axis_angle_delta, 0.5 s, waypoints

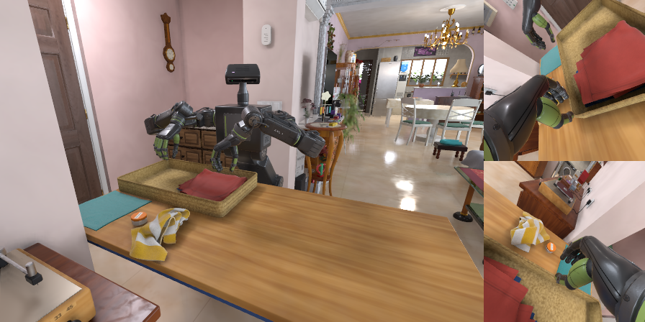R 515 -103 1010, 14 -1 -99, 99 0 14, 30, tips 15 24 125, 21 69 125, 4 69 125, -13 70 122, -27 72 109. L 495 158 989, 8 2 -100, -18 98 1, 28, tips 15 -25 124, 21 -69 125, 4 -68 126, -13 -69 122, -27 -71 109. Base. Camera 1241 603 1295, -85 -43 -31, -45 89 -1

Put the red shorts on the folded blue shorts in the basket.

right position: -1.3 0.5 -4.9; rotation: -0.29 0.05 0.96 31.1; gripper: 3.8; thumb: 0.0 -0.4 0.0; index: 0.0 0.4 0.0; middle: 0.0 0.4 0.0; ring: 0.0 0.4 0.0; little: 0.0 0.4 0.0
left position: 0.0 0.0 0.0; gripper: 2.8; thumb: -0.1 0.1 0.0; index: 0.0 0.0 0.0; middle: 0.0 0.0 0.0; ring: 0.0 0.1 0.0; little: 0.0 0.1 0.0
base: 0.0 0.0 0.0
